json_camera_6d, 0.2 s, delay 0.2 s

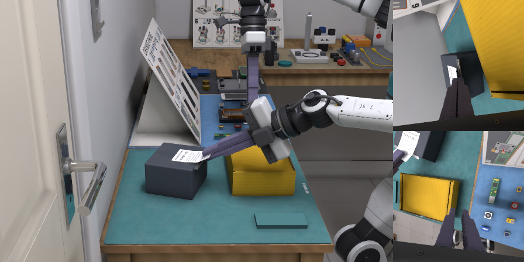R 141 -79 1299, 0 100 9, -1 -9 100, 15. L 29 49 1119, -83 36 43, 48 86 20, 0. Base. Camera 1355, 0 -92 -39
{"right": {"position": [0.141, -0.079, 1.299], "rotation": [-1.000, 0.003, -0.007, -0.007, -0.090, 0.996], "gripper": 0.015}, "left": {"position": [0.029, 0.049, 1.119], "rotation": [0.298, -0.374, 0.878, 0.477, 0.855, 0.202], "gripper": 0.000}, "base": [0.000, 0.000, 0.000]}

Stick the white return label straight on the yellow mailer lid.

{"right": {"position": [0.142, -0.079, 1.299], "rotation": [-1.000, 0.003, -0.007, -0.008, -0.091, 0.996], "gripper": 0.015}, "left": {"position": [0.047, 0.008, 1.110], "rotation": [0.264, -0.384, 0.885, 0.504, 0.837, 0.213], "gripper": 0.000}, "base": [0.000, 0.000, 0.000]}
